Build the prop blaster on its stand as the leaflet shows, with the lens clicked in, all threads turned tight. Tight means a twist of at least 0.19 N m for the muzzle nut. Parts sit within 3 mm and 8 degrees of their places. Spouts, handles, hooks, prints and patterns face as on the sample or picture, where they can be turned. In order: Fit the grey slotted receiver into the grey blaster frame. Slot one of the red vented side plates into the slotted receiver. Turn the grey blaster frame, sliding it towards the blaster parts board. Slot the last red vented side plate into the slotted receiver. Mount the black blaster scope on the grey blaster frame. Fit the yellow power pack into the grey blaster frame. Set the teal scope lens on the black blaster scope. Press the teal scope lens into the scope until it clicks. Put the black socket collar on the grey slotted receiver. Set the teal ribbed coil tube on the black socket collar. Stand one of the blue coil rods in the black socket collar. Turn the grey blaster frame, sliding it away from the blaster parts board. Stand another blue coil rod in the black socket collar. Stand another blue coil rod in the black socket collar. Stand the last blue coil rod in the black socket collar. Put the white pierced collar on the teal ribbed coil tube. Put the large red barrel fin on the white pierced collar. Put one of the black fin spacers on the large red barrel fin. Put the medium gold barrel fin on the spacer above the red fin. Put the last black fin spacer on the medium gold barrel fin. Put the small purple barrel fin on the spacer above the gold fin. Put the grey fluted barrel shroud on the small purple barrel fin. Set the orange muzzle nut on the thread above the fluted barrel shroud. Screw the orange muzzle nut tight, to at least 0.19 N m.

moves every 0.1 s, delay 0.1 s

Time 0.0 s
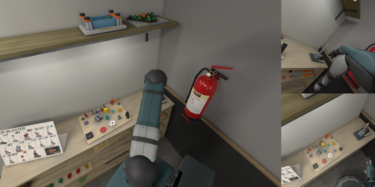C544 R513695377508588547522452585096t515488623i521606624m504606625e513579356 E445544

hold
R495503498500499500500
R488506495500497500500
R477512490500494500500
R466517485500490500500
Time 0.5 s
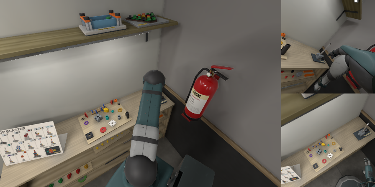C544 R510697376506588548519452586096t515488623i521606624m504606625e511581357 E445544

R460518482500488500500
R473511488500492500500
R489504495
hold
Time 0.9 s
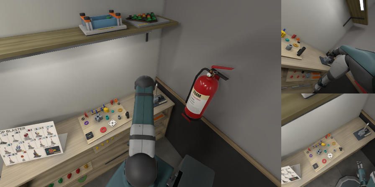C544 R498703370500588548508452587096t515488623i521606624m504606625e502592362 E445544

hold
hold
hold
hold
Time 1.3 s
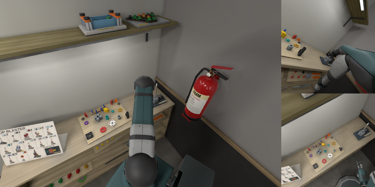C544 R497703370500588548508452587096t515488623i521606624m504606625e501593363 E445544

hold
hold
R500500500
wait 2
R499500501500499500500
R492500504498497500500
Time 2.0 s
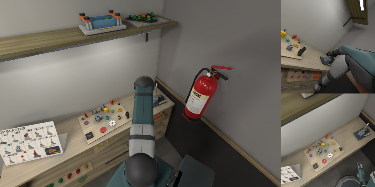C544 R497703370500588548508452587096t515488623i521606624m504606625e501593363 E445544

R484501508496495500500
R471502512494491499500
R458502516492487499500
R445503516490483498500
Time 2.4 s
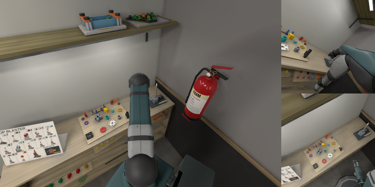C544 R488704374496591542499458591096t515488623i521606624m504606625e494588361 E445544

R436503513489481497500
R432503507490481497500
R430503500491481497500
R430504492492481497500
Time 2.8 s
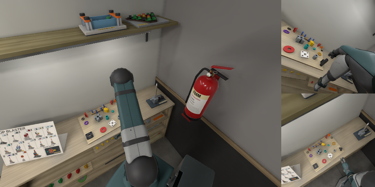C544 R462706378491596526472472592096t515488623i521606624m504606625e476576353 E445544

R430504486493481497500
R431504479494482497500
R433503474495482497500
R436504467495482497500
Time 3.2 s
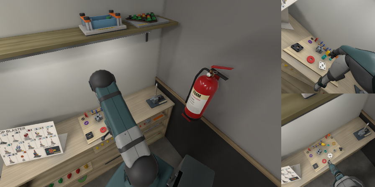C544 R433707372491599514447483583096t515488623i521606624m504606625e459572343 E445544

R439504462496482497500
R443504457497482497500
R446504452497482498500
R451505447498483498500
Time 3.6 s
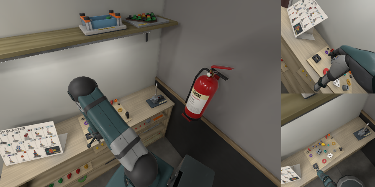C544 R409709356493600507426490567096t515488623i521606624m504606625e444572331 E445544

R455505444498483499500
R460505441499483499500
R463505437499483499500
R469505435499483499500
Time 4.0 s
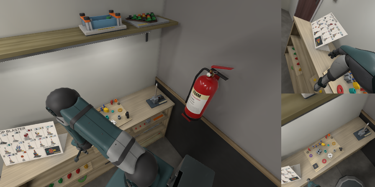C544 R391711333495600504412494546096t515488623i521606624m504606625e433573317 E445544

R474504434499484500500
R480504439499486500500
R486503447499488500500
R492503461500491501500
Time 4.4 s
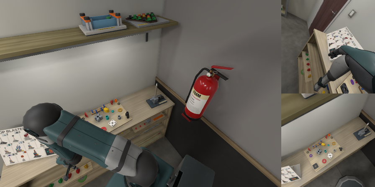C544 R381713308496600502403495526096t515488623i521606624m504606625e425574302 E445544

R496502474500494501500
R498501486
hold
hold
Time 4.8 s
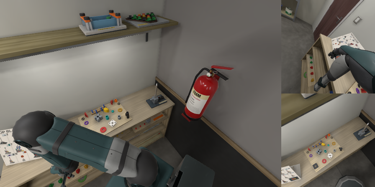C544 R379713299495600501402495518096t515488623i521606624m504606625e423575294 E445544

R500500499500500500500
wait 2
B499500497
B497500490
B495500479
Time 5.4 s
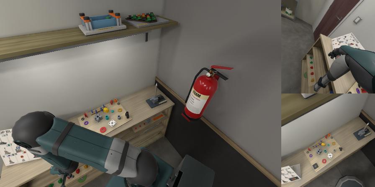C544 R379713298495600501402495518096t515488623i521606624m504606625e423575294 E445544

R501500501 B492500467
B489500456
B486501446
R501499500 B485501438
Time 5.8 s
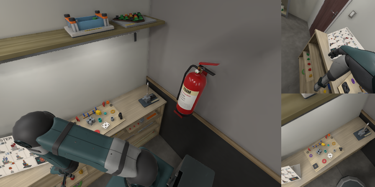C544 R379713299495600501402495518096t515488623i521606624m504606625e422575293 E445544

B483501432
R500500501 B481501427
B480501423
B480502420
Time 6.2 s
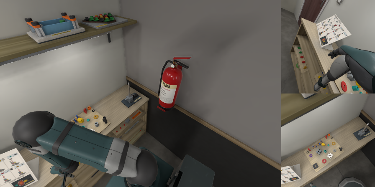C544 R379713299495600501402495518096t515488623i521606624m504606625e421575292 E445544

B480502419
R500500501 B480502421
B481502425
B481501428
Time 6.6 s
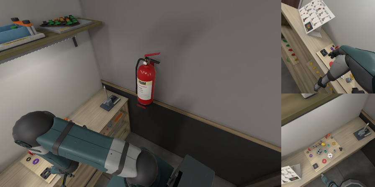C544 R379713299495600501402495518096t515488623i521606624m504606625e421575292 E445544

R500500500 B483501434
B485501441
B488501450
R499500500 B490501460
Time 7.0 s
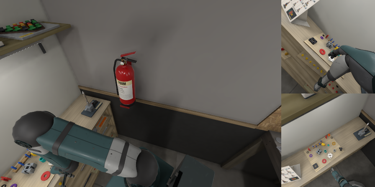C544 R379713299495600501402495518096t515488623i521606624m504606625e422575293 E445544

B492501470
B495500481
R500500499
B507500499
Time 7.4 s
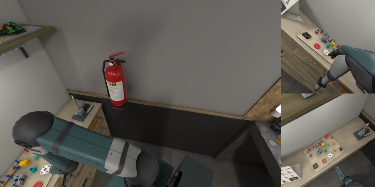C544 R378713299495600501402494518096t515488623i521606624m504606625e422575294 E445544

B519500500
B532500499
B544500499
B554500499
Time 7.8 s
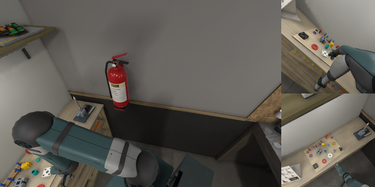C544 R378713299494600501402494518096t515488623i521606624m504606625e424575293 E445544

B560500500
B563500500
B563500500
B561500500
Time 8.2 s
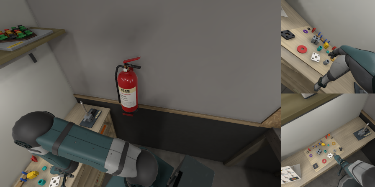C544 R379713298495600501402495518096t515488623i521606624m504606625e426575292 E445544

B555500500
B546500500
B535500501
B523500501
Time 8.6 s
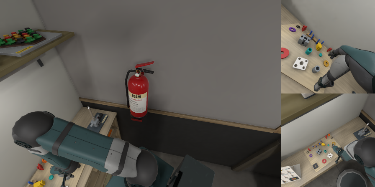C544 R379713298495600501402495518096t515488623i521606624m504606625e425575293 E445544

hold
hold
hold
hold
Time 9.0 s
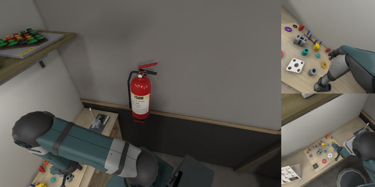C544 R378713299495600501402495518096t515488623i521606624m504606625e422575294 E445544

hold
B500500500 E502500
E516502
E543505
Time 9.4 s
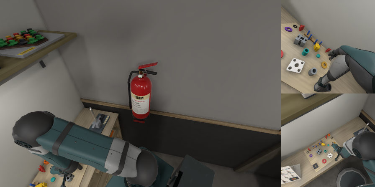C544 R379713299495600501402495519096t515488623i521606624m504606625e423575294 E446544

E576509
E608513
E632515
E646517
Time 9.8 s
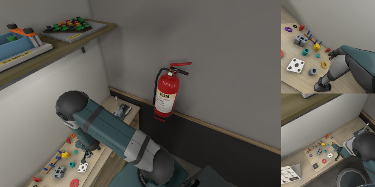C546 R408712333495600503413495549096t515488623i521606624m504606625e448574315 E464546

E647517
E635516
E610513
E577509
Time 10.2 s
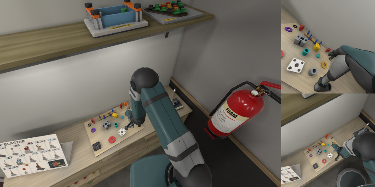C550 R484711366498600505457495590096t515488623i521606624m504606625e506573327 E499550

hold
hold
hold
hold
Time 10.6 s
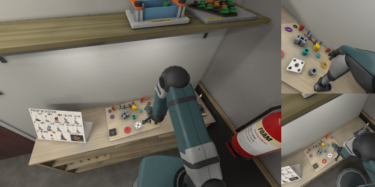C551 R511710366499600505476495597096t515488623i521606624m504606625e525572324 E511551

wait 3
Rm500499500
Ri498500500m500488501
Ri496500500m500457488
Ri495500500m501443464
Rm502458455
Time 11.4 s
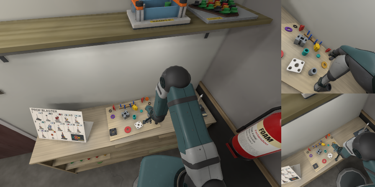C551 R511710366499600505476495597093t515488623i519606624m504587624e526572324 E511551

Ri498500500m502482467
hold
Rm500498493
Rm500499495
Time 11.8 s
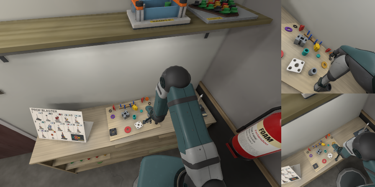C551 R511710366499600505476495597072t515488623i516605624m506544579e526572324 E511551

R496500501500499500500t500510501i500490501
R489499503500496499500t500512501i500489501
R478499506499493498500t500514501i500486501
R466498511499491498500t500504501i500495501
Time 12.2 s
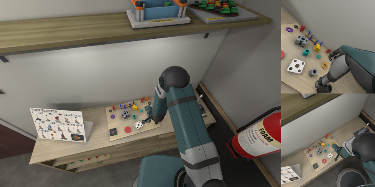C551 R509710366499600505473495596059t515496624i516596625m506543574e524572323 E511551

R454498514499488497500t500518500i500481500m500500498
R445497516499487497500t500504500i500496500m500501500
R439496517499487498500t501519499i501482499m500500498
R437496517500488498500t500496499i500507499m500500501
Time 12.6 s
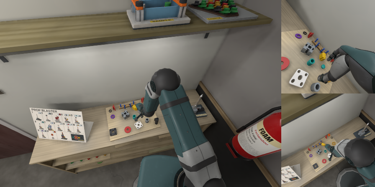C551 R492710372503600504458498591037t515510625i515581626m506544573e516573321 E511551

R441496516500489499500
R448496514500491499500
R458497510500493499500
R470498507500495500500t500498500
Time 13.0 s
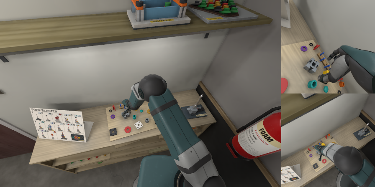C551 R468708379505600503444500583043t515508624i515587625m506543574e505578319 E511551

R482499504
hold
hold
hold
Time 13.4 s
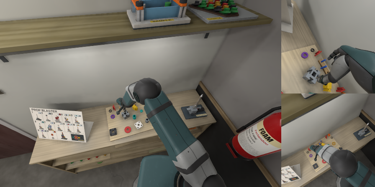C551 R459707381505600503440500580045t515506624i515588625m506543574e502581318 E511551

hold
hold
R500501500
R500507500e500507500
R500515500e500515500
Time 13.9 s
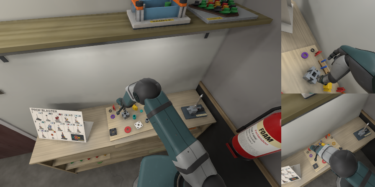C551 R459708381505600504440500580045t515506624i515588625m506543574e502581318 E511551

R500523500e500522500
R500527500e499526501
R501525500e500524501
R500521500e500521500
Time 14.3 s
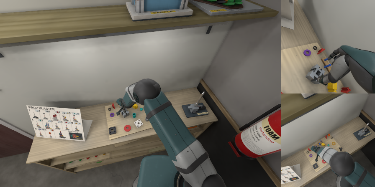C551 R459709381505600503440500580045t515506624i515588625m506543574e502581318 E511551

R500519500e500520500
R500519500e500519500
R500514500e501515499
R500507500e501508498
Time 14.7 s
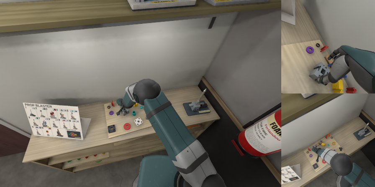C551 R459709381505600504440500580045t515506624i515588625m506543574e502581318 E511551

hold
hold
hold
hold
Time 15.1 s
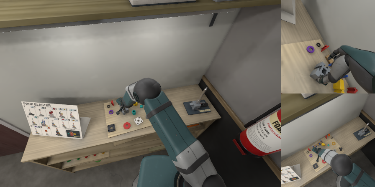C551 R459708381505600504440500580045t515506624i515588625m506543574e502581318 E511551

R500505500
R500510499
R500515499
R500517500
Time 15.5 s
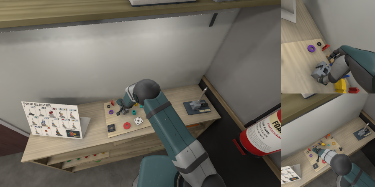C551 R459710381505600503440500580045t515506624i515588625m506543574e501582319 E511551

R500515500
R500510500
R500505500
hold
